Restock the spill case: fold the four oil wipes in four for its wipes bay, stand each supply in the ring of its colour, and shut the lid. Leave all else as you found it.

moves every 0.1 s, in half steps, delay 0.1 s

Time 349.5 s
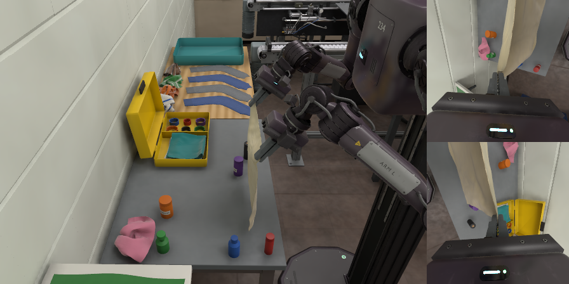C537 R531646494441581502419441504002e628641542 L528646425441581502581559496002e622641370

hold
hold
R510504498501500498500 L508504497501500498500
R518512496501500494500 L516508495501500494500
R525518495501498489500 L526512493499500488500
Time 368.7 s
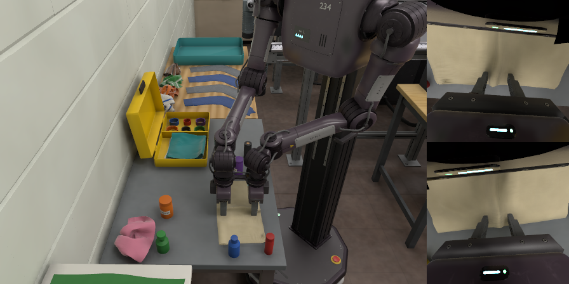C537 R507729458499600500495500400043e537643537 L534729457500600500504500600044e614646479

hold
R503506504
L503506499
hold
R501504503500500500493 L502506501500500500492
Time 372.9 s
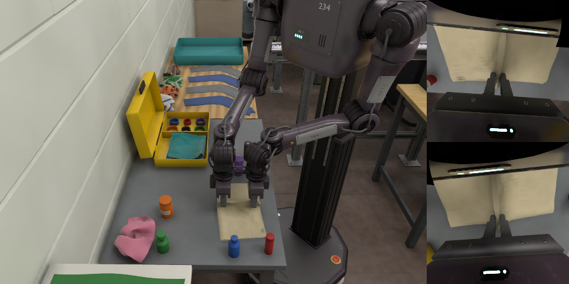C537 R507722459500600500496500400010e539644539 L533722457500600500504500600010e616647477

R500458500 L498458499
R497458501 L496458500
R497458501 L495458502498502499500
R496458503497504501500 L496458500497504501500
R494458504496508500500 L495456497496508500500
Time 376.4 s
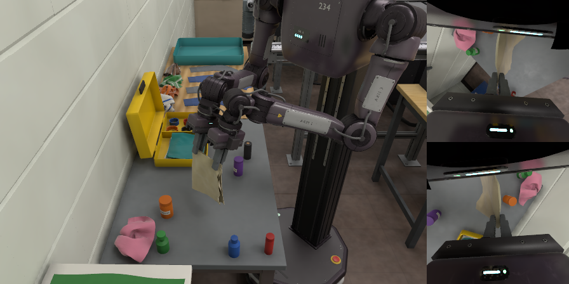C537 R486674469473594479424466444010e542647557 L501674448473594479575534556004e603643450

hold
B500500497
B500500487
R502498501 B500500475
B500501462
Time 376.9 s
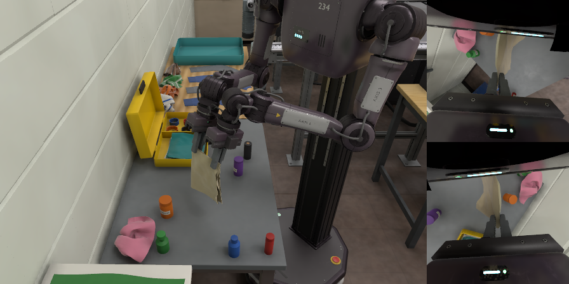C537 R484674472472594480423466446010e543647558 L499674451472594480577534554004e602643450

B500501452
B500500443
B499500435
B499500429
B500500427
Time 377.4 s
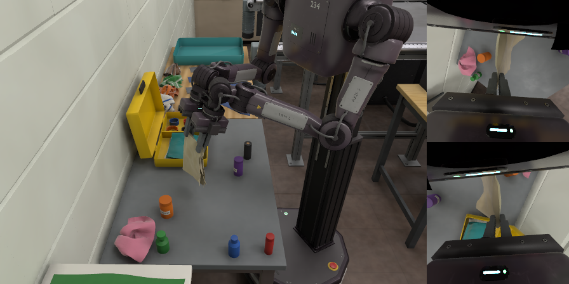C537 R477674498469594487413466463010e551647569 L487674474469594487586534537004e588643452

B500501425
B500501427
B500500430
B500500436
B499500443
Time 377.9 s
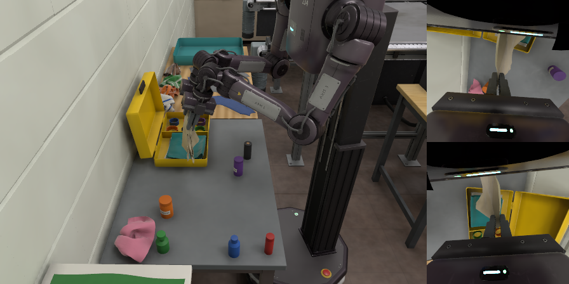C537 R475674533466594496407466489010e566647581 L478674507466594496593534512004e569643458

B499500452
B500500463
B500501475
B500501487
hold
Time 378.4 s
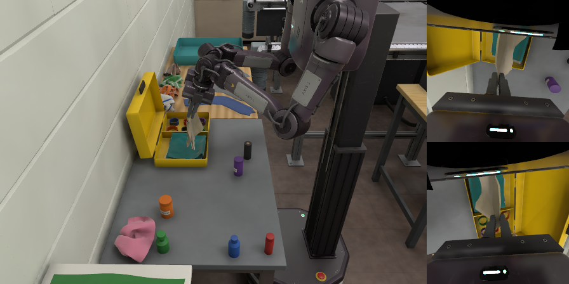C537 R478674552466594500406466503010e577647586 L477674526466594501594534498004e559643464

hold
hold
hold
hold
R494496504501500503500 L493496505501500503500
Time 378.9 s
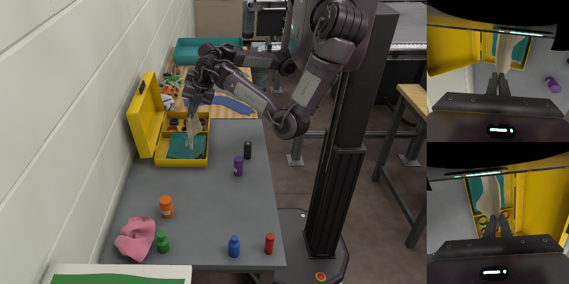C537 R478674552466594501406466503010e577647586 L477674526466594501594534498004e559643464

R482494509501502507500 L481496511499502506500
R471494512500502509500 L470496514500502509500
R464496513500502509500 L464496513502502510500
R464498509500500509500 L462498508500502509500
R464502504501500507500 L462500503501502507500
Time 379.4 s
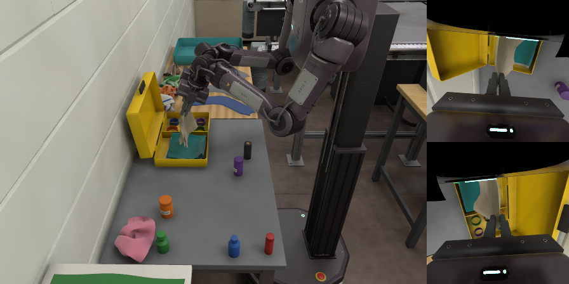C537 R471674554460592501408460504010e574646587 L470674529460591502591540496004e556642466

R464506500501500507500 L464506500502500505500
R464510500 L464510500500500504500
R464514500500500504500 L464514500500500504500
R464518500500500504500 L466518501502500505500
R469520500500500504500 L469520500500500504500
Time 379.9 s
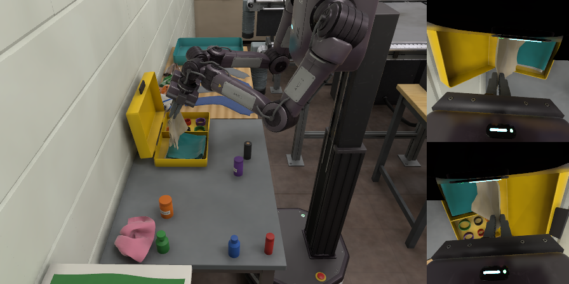C537 R460677555456590502410456504010e568645588 L459677529456590502590544496004e552640470

R473518500500500504500 L473518500500500504500
R481514502500500504500 L480514499
R488508501 L489510499501500503500
R496504498 L496504498
L501500498
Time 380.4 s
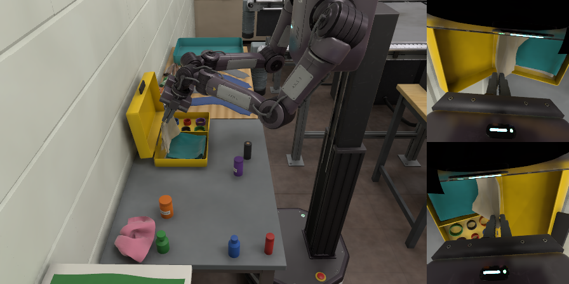C537 R454681555453588502412453503010e563644588 L453681530453588502588547496004e550639473

hold
hold
hold
hold
hold
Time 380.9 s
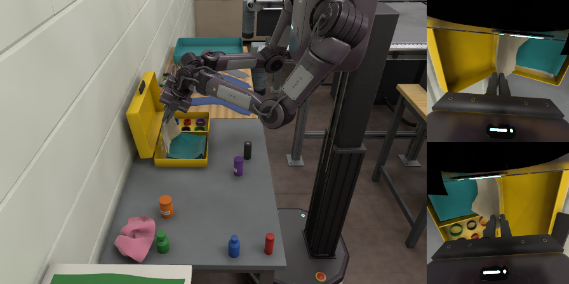C537 R454681555453588502412453504010e563644588 L453681530453588502588547496004e550639473

hold
R489502499 L491502500
R477508502 L479506501499500502500
R470512502 L471510503
R471514503501500503500 L470514502
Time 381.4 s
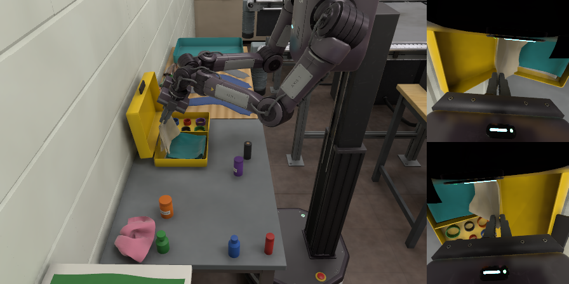C537 R450683556453588502412453504010e561643588 L449683530453588502588547496004e548638475

R478512504 L477514502501500503500
R487514503 L488512501
R498512499500502500500 L501512498
R510514498501502498500 L508512497501500498500
R521514499500500496500 L520514497500500496500
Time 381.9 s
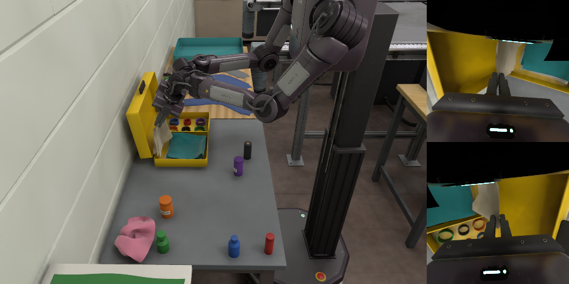C537 R445687556452588502412452504010e557642587 L445687531452588502588548496004e546636478

R530514499499500493500 L530514498499500493500
R535512498500500491500 L535512498500500491500
R535510498500500491500 L533508497500500491500
R533506497499500493500 L533506497499500493500
R533506497499500493500 L533508497499500493500
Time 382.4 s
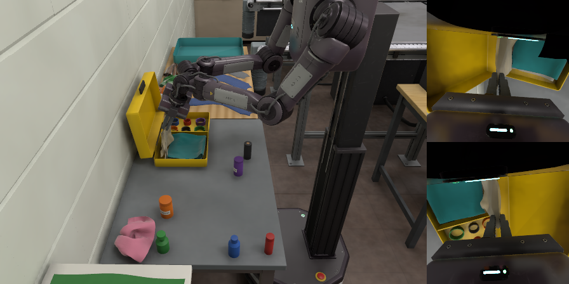C537 R453691556459591502409459504010e561643587 L452691531459591502591541496004e549638477

R532508499500500491500 L533508497499500493500
R530510498501500494500 L532510499499500493500
R530512498501500494500 L530512498499500493500
R530512498499500493500 L529512497499500493500
R526514498499500493500 L526514498501500494500
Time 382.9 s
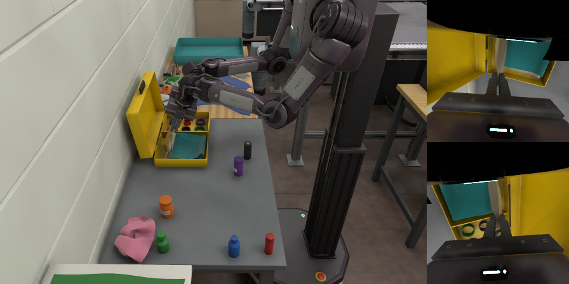C537 R462694556465594502406465504010e566645586 L461694530465594501594535496004e553640476

R521512498501500494500 L521512498500500496500
R516508499 L518508500500500496500
R512506499 L512506499
R507504499 L507502499
hold
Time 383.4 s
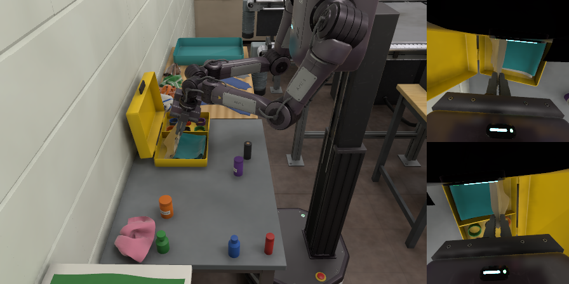C537 R466697556469595502405469504010e568646586 L465697530469595501595531496004e555641476

R503498499
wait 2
R507502499 L507502499
R513506497 L513508497
R519510498498500499500 L517514497
R521514498 L521516498
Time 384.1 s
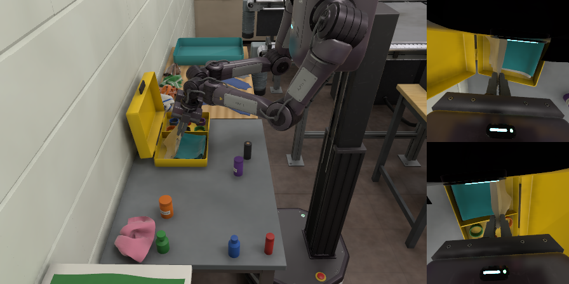C537 R468698556469595502405469504010e570646586 L467698530469595501595531496004e556642475

R524518497 L522518496501500498500
R521518498 L520518497
R521518499501498498500 L521518499
R521518499 L521520498e513504505
R519520498 L519520498
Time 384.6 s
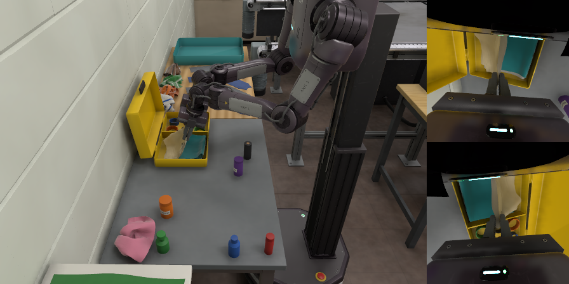C537 R473703555470595501405470504010e574646588 L472704530469595501595531496004e560643474

R519520498 L519520498
R519520498 L520520497
R519520498 L519520498
R519520498e511502501 L519520498
R517520497e510502498 L517520497
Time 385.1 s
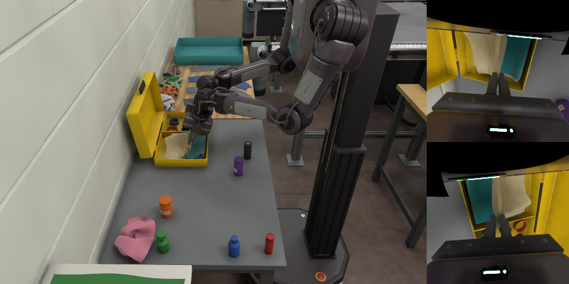C537 R478709555470595501405470504010e577646590 L477710529469595501595531496004e564644474

R515518497 L515518497
R513516500 L514516498
R512512499 L512512499
R507508499 L507508499
hold
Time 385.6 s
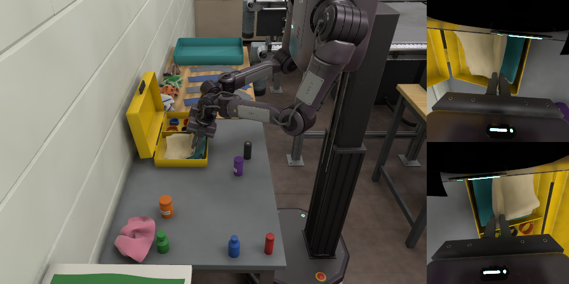C537 R481714555470595501405470504010e579647591 L480714529469595501595531496004e566645473

hold
hold
R503498499499500502510 L504498497500500500506
R503496499499502502516 L504496497500500500522
R504492500 L504492497
R506484501502500501517 L506484496499500502523
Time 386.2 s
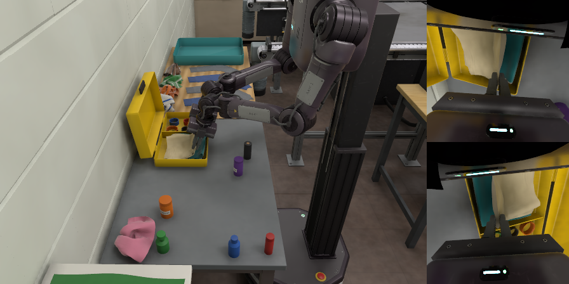C537 R481714555469595501405469504010e580647591 L480715529469595501595531496004e566645473

R511476501 L511476497
R513470500 L513470496500500500510
R513464500 L513464496
R513464502 L512464495
R510466503 L510464494
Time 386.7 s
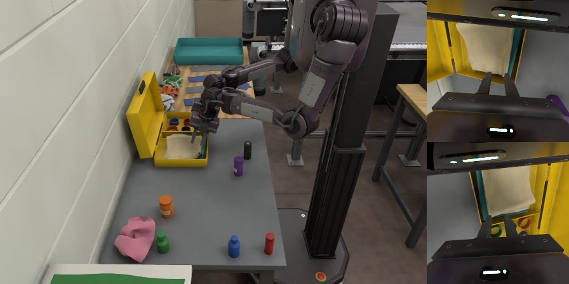C537 R484707556469595501405469504027e583646592 L483707528469595501595531496028e567646469

R506466505 L506466492
R507466508 L505468489
R507466508 L506468488
R506466510 L507466486
R506468514 L506466483
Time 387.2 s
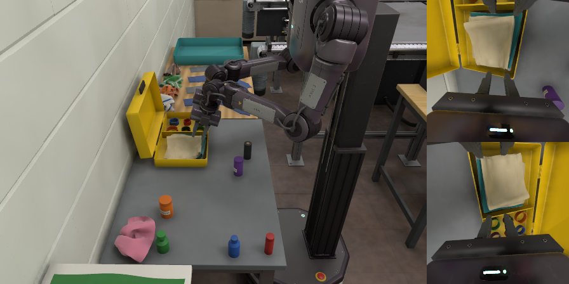C537 R485698558469595501405469504027e586646592 L484699526469595501595531496028e568646465

R507468517 L505468482
R504468518 L503470481
R503472515 L501472480
R503476515 L502474483
R503480513 L503480486
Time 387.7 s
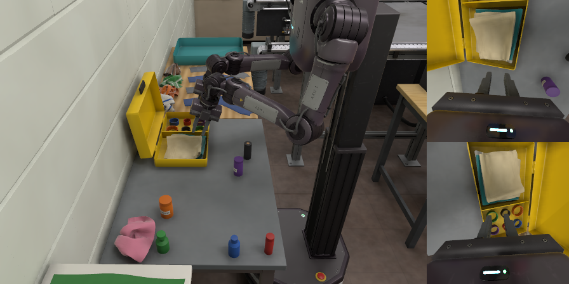C537 R486689563469595501405469504027e589647590 L485689521469595501595531496028e569646461

R503486508 L501486489
R503492504
L501498498
hold
hold
B500504499
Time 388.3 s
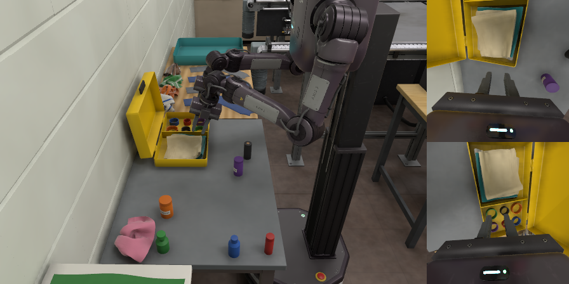C537 R487687564469595501405469504027e590647588 L485687519469595501595531496028e569646460

B501514498
B502527496
B503540495
B504549494
B504554493
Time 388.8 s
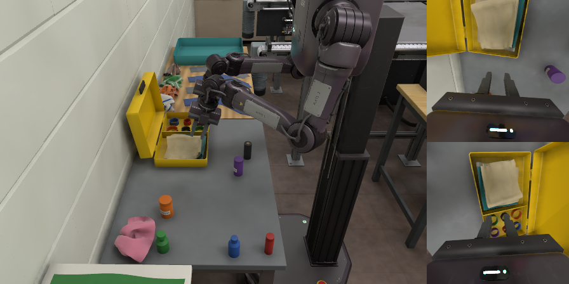C537 R486687553469595502405469505027e590647578 L484687508469595501595531495028e568646450

B504553492
B504547493
B503537495
B502524497
B501510498
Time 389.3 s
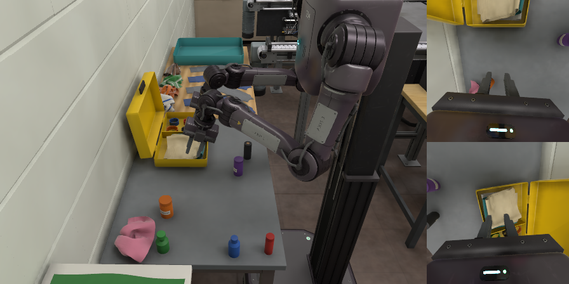C537 R485687530469595503405469507027e589647551 L481687485469595503595531493028e563646424

hold
hold
hold
hold
hold
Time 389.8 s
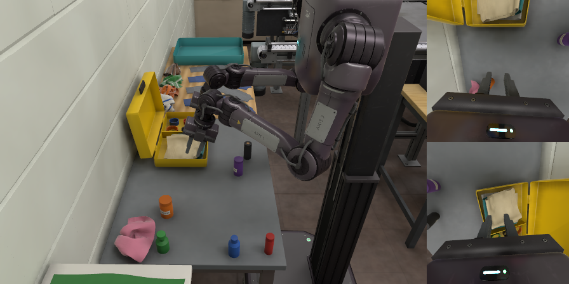C537 R485687530469595502405469508027e589647549 L481687485469595502595531492028e563646422

hold
hold
hold
hold
R502498501498502504500 L498496495502494501500
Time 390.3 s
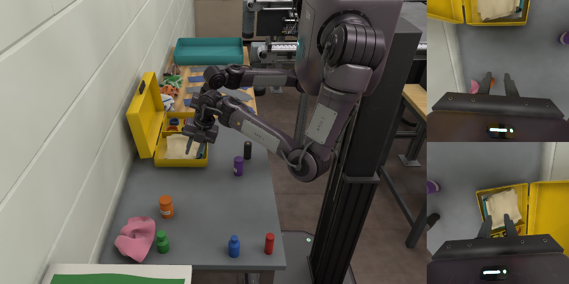C537 R484687529469595503405469508027e589647548 L481687484469595502595531492028e563646421

R502496501495504504500 L495492488504486502500
R504494502495506506500 L490490484504478500500
R504492500494508508503 L489490481504472500500
R503492504491510509500 L488490480506470501500
R504494505491510509500 L487490482506470501500
